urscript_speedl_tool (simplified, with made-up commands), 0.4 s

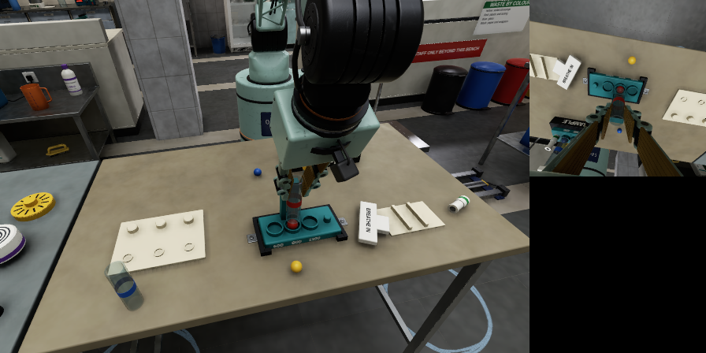R 52 362 428, -9 90 43, -97 2 -23, 31. Base. Camera 1369, -2 61 79, 100 2 0

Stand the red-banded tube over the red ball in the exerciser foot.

speedl(in_tool([0.002, 0.001, 0.008, -0.01, -0.01, 0.01]), a=5)
rq_move(218)
set_base([0.000, 0.000, 0.000])
